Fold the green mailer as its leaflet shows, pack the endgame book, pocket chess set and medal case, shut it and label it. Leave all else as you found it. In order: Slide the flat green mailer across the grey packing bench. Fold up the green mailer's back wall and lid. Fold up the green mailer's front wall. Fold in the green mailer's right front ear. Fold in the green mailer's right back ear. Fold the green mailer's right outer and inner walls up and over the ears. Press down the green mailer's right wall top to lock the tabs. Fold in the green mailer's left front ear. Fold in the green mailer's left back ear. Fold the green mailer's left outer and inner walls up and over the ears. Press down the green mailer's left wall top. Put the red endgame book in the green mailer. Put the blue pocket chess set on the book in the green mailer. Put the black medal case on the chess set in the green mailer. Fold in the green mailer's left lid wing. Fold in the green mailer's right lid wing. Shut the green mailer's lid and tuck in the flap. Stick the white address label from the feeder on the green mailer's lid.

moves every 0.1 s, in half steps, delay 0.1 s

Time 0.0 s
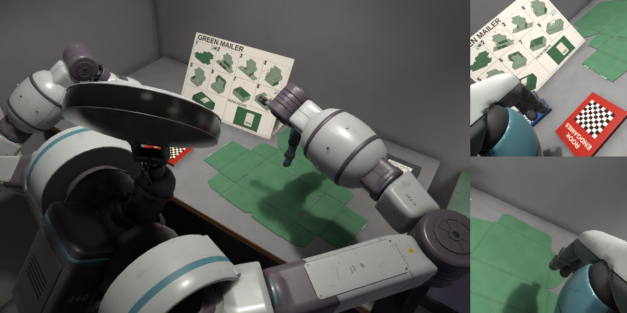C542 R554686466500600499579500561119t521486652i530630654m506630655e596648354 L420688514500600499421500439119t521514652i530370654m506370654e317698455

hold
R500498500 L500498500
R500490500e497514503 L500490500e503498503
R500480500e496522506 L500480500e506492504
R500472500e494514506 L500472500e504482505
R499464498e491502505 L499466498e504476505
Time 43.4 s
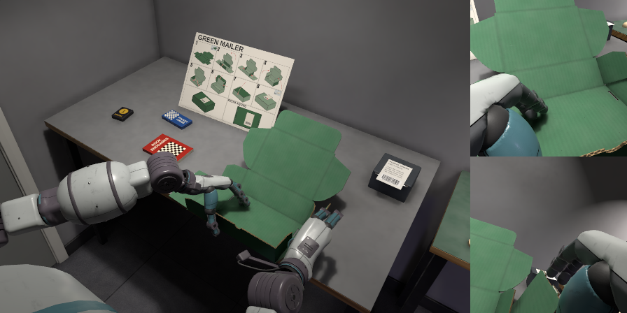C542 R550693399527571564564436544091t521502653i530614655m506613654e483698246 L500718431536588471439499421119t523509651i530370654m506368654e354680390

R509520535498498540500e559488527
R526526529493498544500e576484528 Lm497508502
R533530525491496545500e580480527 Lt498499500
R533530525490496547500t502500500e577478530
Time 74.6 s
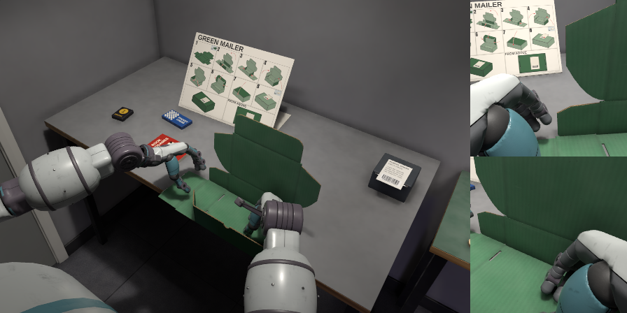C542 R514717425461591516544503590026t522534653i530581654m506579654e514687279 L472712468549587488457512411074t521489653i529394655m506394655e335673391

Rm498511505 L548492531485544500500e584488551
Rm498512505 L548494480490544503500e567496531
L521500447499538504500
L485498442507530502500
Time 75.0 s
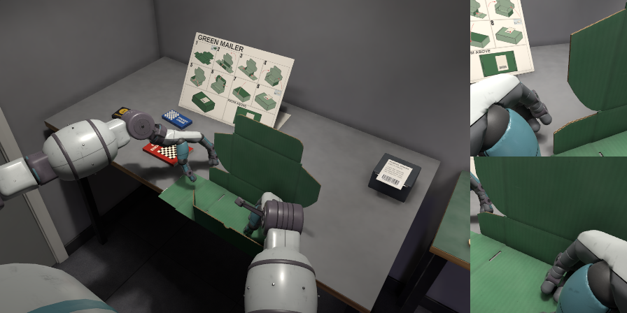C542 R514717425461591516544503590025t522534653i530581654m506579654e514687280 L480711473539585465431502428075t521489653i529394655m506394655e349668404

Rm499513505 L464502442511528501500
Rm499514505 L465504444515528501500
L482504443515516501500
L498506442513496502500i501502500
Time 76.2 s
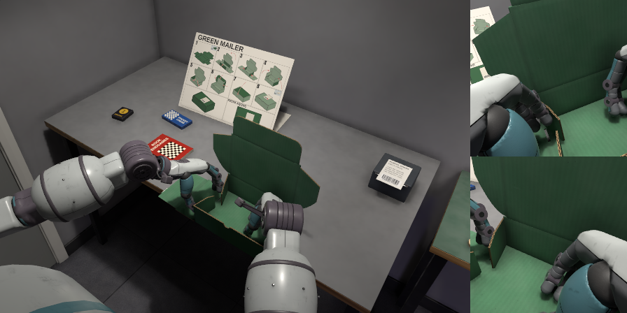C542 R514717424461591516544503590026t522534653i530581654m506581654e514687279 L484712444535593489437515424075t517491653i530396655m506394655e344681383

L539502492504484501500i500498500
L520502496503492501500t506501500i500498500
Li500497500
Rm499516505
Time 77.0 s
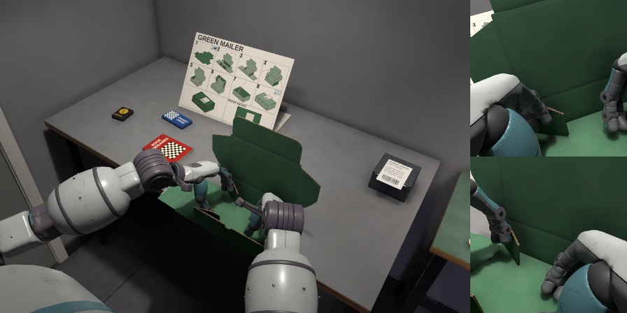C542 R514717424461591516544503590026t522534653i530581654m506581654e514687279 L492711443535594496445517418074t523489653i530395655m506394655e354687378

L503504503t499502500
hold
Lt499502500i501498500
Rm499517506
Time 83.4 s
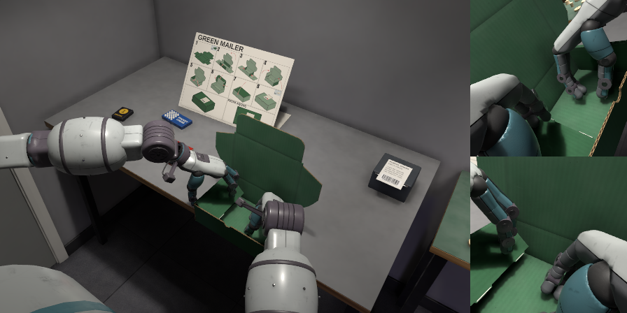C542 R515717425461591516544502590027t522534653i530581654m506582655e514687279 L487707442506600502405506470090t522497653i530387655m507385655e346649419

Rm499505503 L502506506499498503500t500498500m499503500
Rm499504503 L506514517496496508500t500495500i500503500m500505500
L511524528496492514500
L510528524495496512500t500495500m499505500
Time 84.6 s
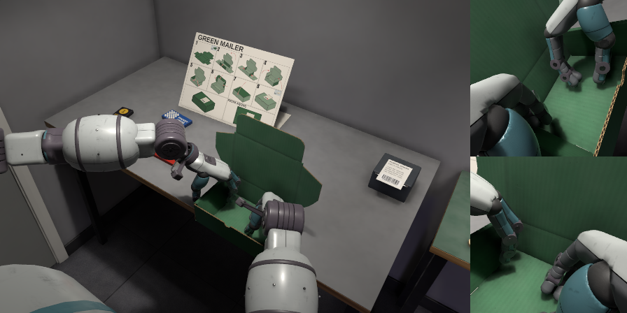C542 R515717425461591516544502590027t522534653i530581654m506582655e514687280 L488714446494600499403494477074t521486653i530395655m506388654e353648421

L499508498499516504500t500497500i500504500
L499510498497518505500t500497500
L499510498497520505500t500497500i500504500
Rm499504502 L499508498499522504500i500505500
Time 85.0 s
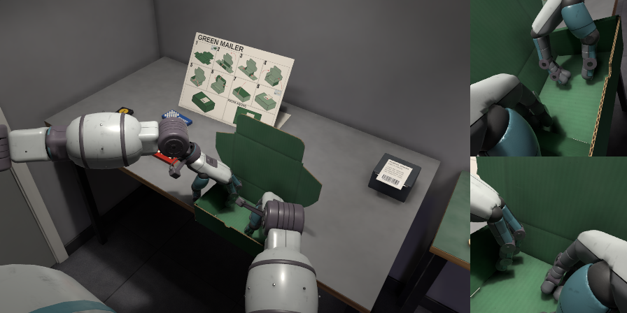C542 R515717425462591516544502590027t522534653i530581654m506582655e514687280 L487715445491600499401491489068t521482653i530399655m506388654e355647423

L499506496499522504500t500498500
L499506496499524504500t500498500i500505500
L497506497499526504500t500497500i500506500
L497504497499528504500i500506499
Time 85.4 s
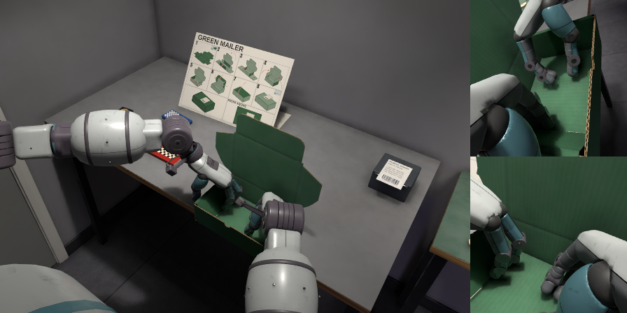C542 R515717425461591516544503590027t522534653i530581654m506582654e514687280 L487716444488599501401488506063t522480653i530404655m505388654e357646424

Rm499503502 L497504497499530504500t500497500i500501499
Rm499503503 L496504499501532504500e516488512
L496504499501532504500t500497500i500499500
L496504499501534504500
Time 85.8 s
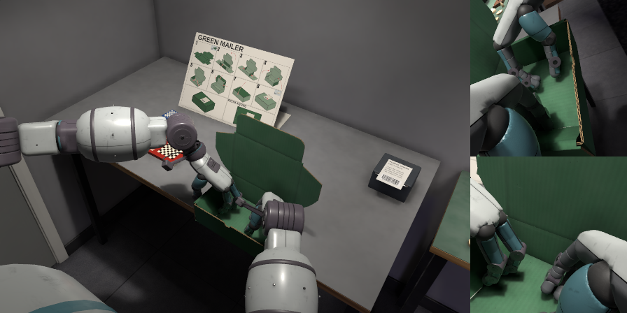C542 R515717425461591516544503590027t522534653i530581654m506582654e514687280 L486717443486599505405485528059t522477653i530406654m505389654e361644426

L495504497499534504500t500497500i500499500
L496502501499522504500
L495502504t500497500
L493504504
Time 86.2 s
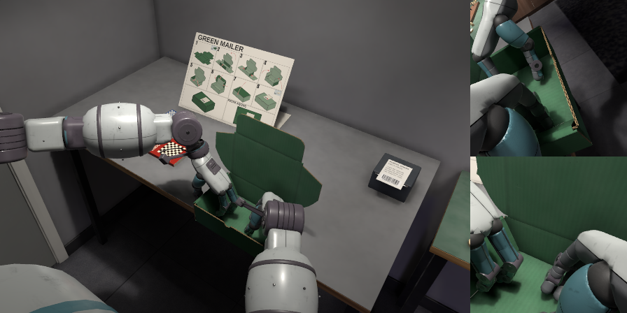C542 R515717425461591516544502590027t522534653i530581654m506581655e514687280 L484717443485599508414483548058t522474653i530403654m505389654e364642427

Lt499498500i500500501
L497500503499500496500t499498500i500500501
L499498503498500492500t500498500i500501500
L497500505496500495500t500498500i500501499
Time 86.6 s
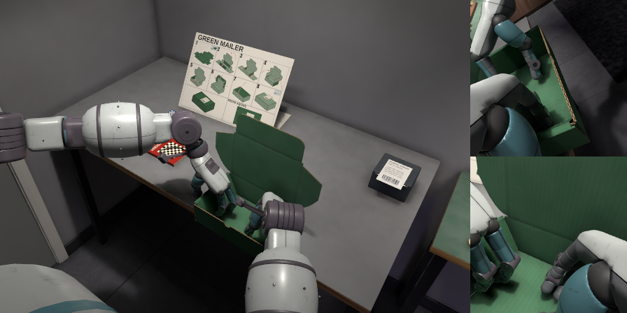C542 R515717425461591516544502590027t522534653i530581654m506581655e514687280 L483716444486599508414484548056t521472653i530402655m505389654e363642427

L497502505497500497500t500498500
Lt500498500i500501500
L499502503t500498500i500501500
Lt500498500i500501500
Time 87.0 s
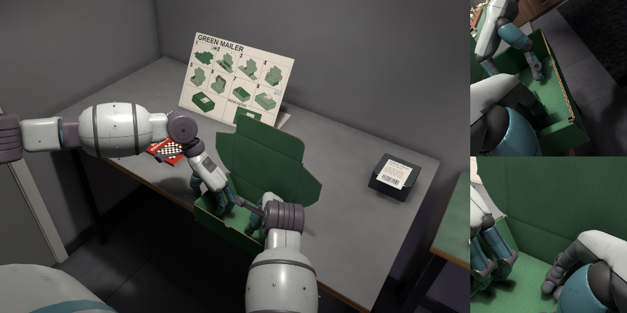C542 R515717425461591516544502590027t522534653i530581654m506581655e514687280 L483716444489599506414487549054t521469653i530401654m505389654e361643427

Rm498503502 Lt500498500i500501500
Li500501500
Lt500498500i500501500
Rm499503502 L501502502i500501500
Lt500498500i500501500
Li500501500
Lt499498500i499500500
Rm500502502
hold
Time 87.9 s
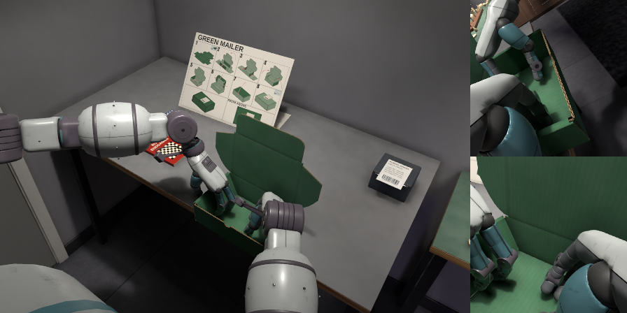C542 R515717425461591516544502590027t522534653i530581654m505582654e514687280 L483716444489599506413487549050t522465653i530399655m505389654e361643427

Lt500499500
Lt500499500
hold
Lt500499500
hold
Lt500499500
Lt500503500i500501500
Lt500498499i500504500m500502500
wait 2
Rm499502503
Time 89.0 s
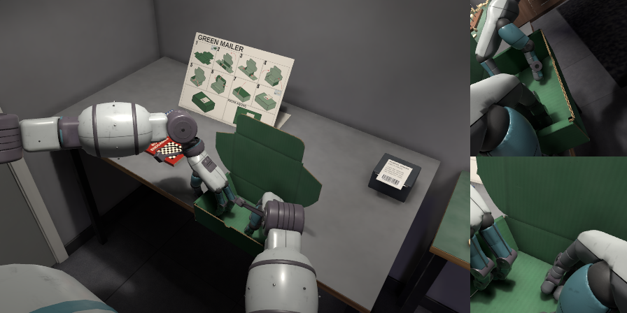C542 R515717425461591516544503590027t522534653i530581654m506582654e514687280 L483716444489599506414487549047t521462653i530400655m505390655e361643427

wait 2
Lt500502500m500502500
L501500502t500511501m500506500
L503500501501500502500t500519501i500502500m500509500
Rm498502502 L503498501t500519501m500509500
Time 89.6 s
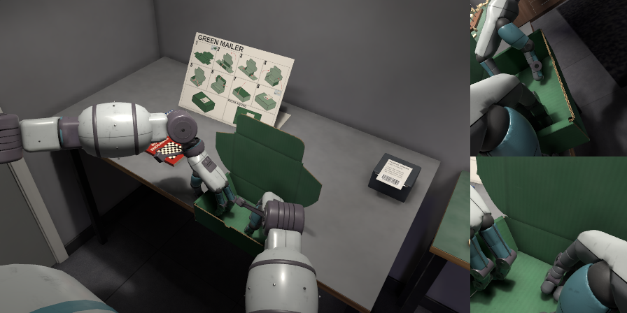C542 R515717425461591516544502590026t522534653i530581654m506581655e514687280 L483716444489599506414487549046t521463652i530400655m505393655e361643427

L503500501501500502500
Lm500505500
hold
Rm499502502 Lm500505500
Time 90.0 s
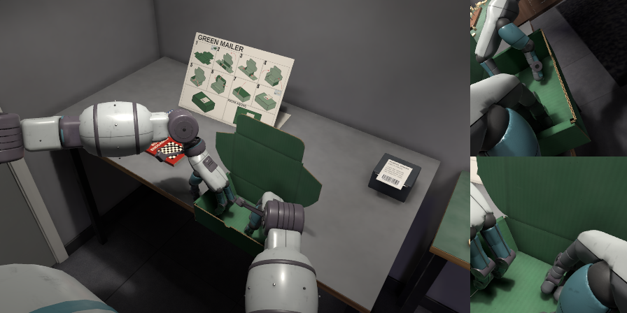C542 R515717425461591516544502590026t522534653i530581654m505581655e514687280 L483716444488599507414486548061t521481653i530402655m506399655e362643427

Lt500499500m500503499
Lt500496500i500504500m500501500
Rm500502502 L499502503t500495500i500505500
Lt500495500i500505500
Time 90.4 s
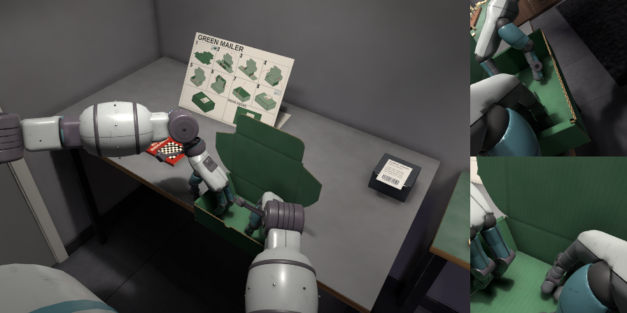C542 R515717425461591516543502590026t522534653i530581654m505581655e514687280 L483716444488599507414486549059t521481654i529403655m506401655e362643427

L499504503499500498500t500496500i500501500
L499504503t500496500
L497504503t500496500
Lt500496500
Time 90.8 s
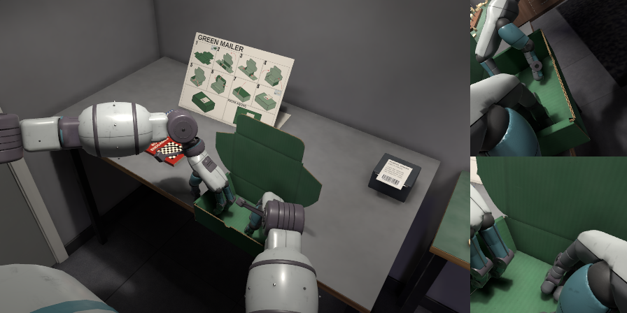C542 R515717425461591516544502590026t522534653i530581654m506581655e514687280 L483716444489599507414487549053t521476654i529404655m506400655e361643427

L499504503t500496500
L499506503497500499500t500496500
Rm499503501 L497506503t500496500
Lt500496500
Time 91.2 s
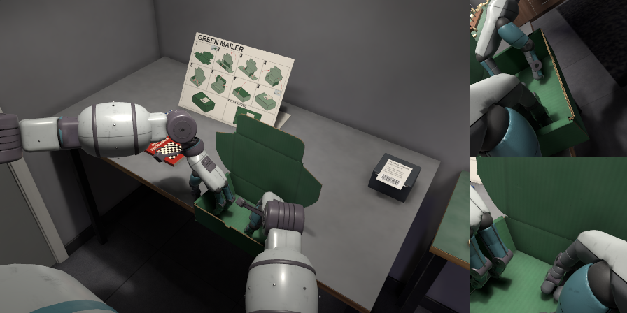C542 R515717425461591516544502590026t522534653i530581654m506581655e514687280 L483716444490599506414488549048t522471654i529404655m506400655e361643426

L499504503t500496500
Rm499502502 L499504503500500500500t500496500
Rm499502503 L499504503499500498500t500496500
L499504503
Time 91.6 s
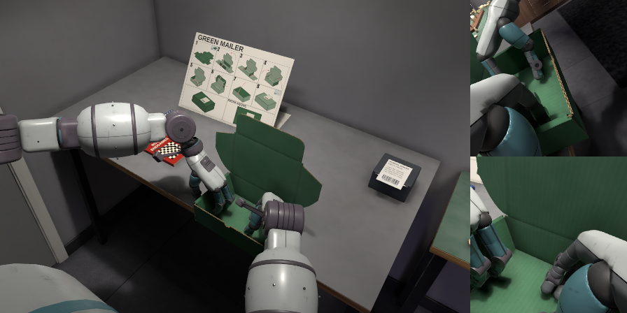C542 R515717425461591516544503590027t522534653i530581654m506582654e514687280 L482717445490599506413489549044t522466654i529404655m505400655e360643426

Lt499497500
L499502503t499497500
L497502503t500497500
L497502503499500498500t500496500
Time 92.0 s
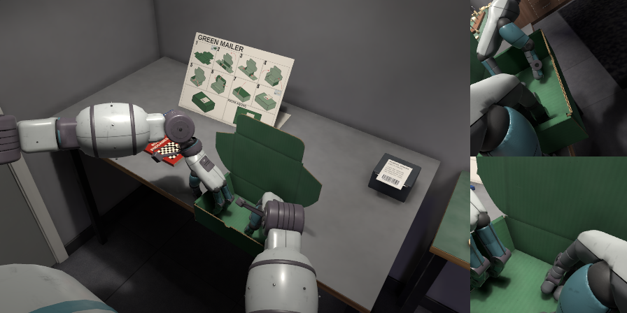C542 R515717425461591516544503590027t522534653i530581654m506582654e514687280 L482717445491599505413490549040t521463654i529404655m505400655e360643426

Lt500496500
L499504503t500496500
L499502504t500496499m500501499
Lt500496499
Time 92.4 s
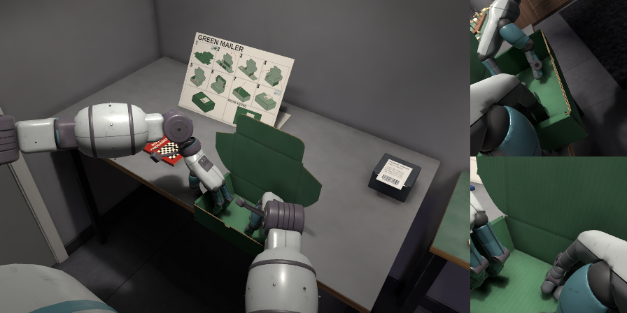C542 R515717425461591516544503590027t522534653i530581654m506582654e514687280 L481717445492600505413491549036t522458654i529404655m505400655e359643426

L497502505498500501500t500497500
Lm500501500
Rm498502503 L499502503501500502500i500501500m500501500
Lt500498500m500501500
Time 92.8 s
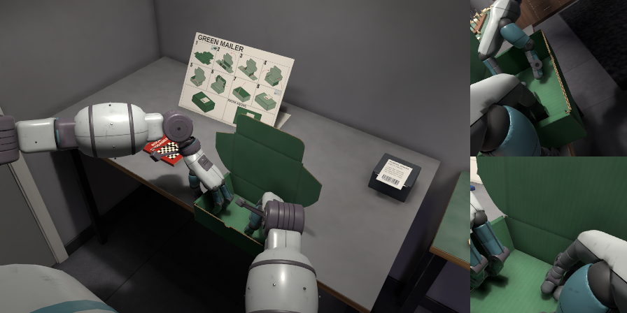C542 R515717425461591516544502590027t522534653i530581654m506582654e514687280 L481717445492600504413491549034t522455653i530402655m505399655e359643426

L499502503503500503500t500497500
Lm500501500
L499502504502498506500t500497500i500501500m500501500
Rm499502502 L499502504502498506500t499497500
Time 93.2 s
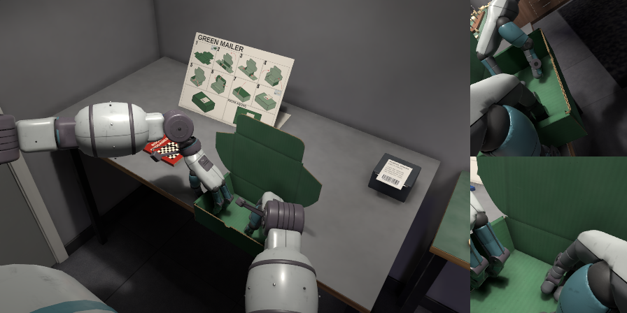C542 R515717425461591516543502590027t522534653i530581654m505581655e514687280 L481717445491599506413489549032t522452653i530401655m505398655e359643426

Rm500502502 Lt499497500i500501500m500501500
L499502503501500504500t500499498i500503499m500502499
L499502503504500505500t501490496i500510499m500506499
Lt503480490i500517497m500510498
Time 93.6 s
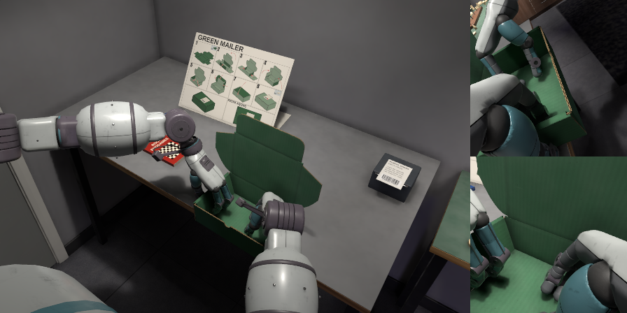C542 R515717425461591516544502590027t522534653i530581654m506581655e514687280 L481716445488599507413486548030t521449653i530401655m505397655e360643427

L499502504501500502500t503475488i500522496m501512498
Lt503477489
Lt503479490
Lt502483493i500514498m500506499
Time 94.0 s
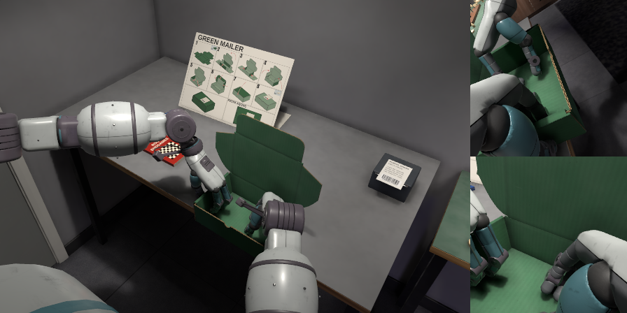C542 R515717425462591516544502590026t522534653i530581654m506581655e514687280 L480717446487599508414485548015t523441649i530408654m506404653e360642427

Lt501488496i500509499m500503500
Rm499503502 Lt501486494i500507499m500502500
Lt501484493i500509498
Lt501483491i500510497m500503499
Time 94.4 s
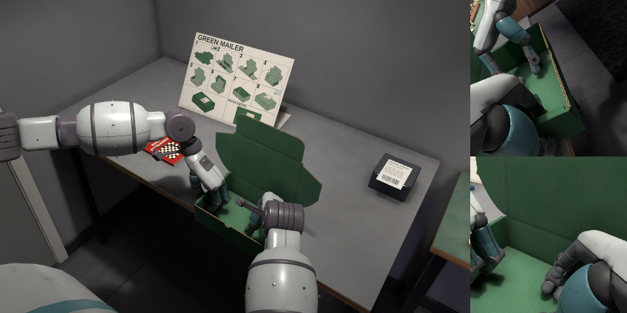C542 R515717425462591516544503590026t522534653i530581654m506581654e514687280 L480717446486599508414484548007t523438649i530414654m506409653e360642427

R497508497 L508502498t501480491i499513497m500505499
R501494496494500502500 L508508498
R516492499492500494500 L508510498
R535496503491500484500 L504514499t502480491i500514497m500506499
R547502504487500479500m501498498
